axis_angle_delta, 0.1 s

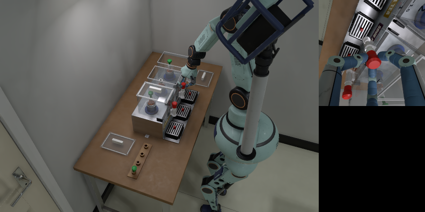R 337 -155 986, 24 0 -97, 97 0 24, 23, tips 0 -17 144, 18 11 146, -17 11 145. Base. Camera 21 1034 2078, 26 -64 -72, -94 -35 -2

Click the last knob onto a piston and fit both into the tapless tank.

position: -0.1 0.0 -0.5; rotation: -0.59 -0.54 0.59 0.1; gripper: 0.8; thumb: 0.0 2.3 -1.4; index: -2.8 -1.5 -1.8; middle: 2.7 -1.7 -1.8
base: 0.0 0.0 0.0
